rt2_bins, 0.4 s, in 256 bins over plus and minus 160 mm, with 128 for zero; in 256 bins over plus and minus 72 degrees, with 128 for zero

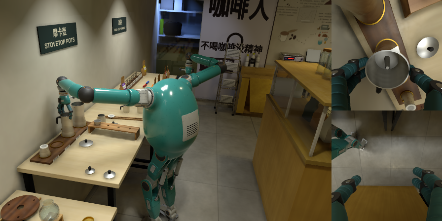R 196 -490 1107, -1 -1 -100, 58 -82 0, 100, tips 0 -60 145, 12 58 146, -12 58 147. L 446 521 1014, -1 1 -100, -99 -10 0, 69, tips 0 45 145, 12 -41 146, -12 -41 147. Base. Camera -1048 1248 1734, 60 -70 -39, -75 -66 5

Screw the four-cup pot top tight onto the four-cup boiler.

0 128 128 128 128 128 128 51 128 128 128 128 128 128 128 128 128 128 128 129 128 128 129 105 128 151 131 128 109 130 128 109 130 128 128 128
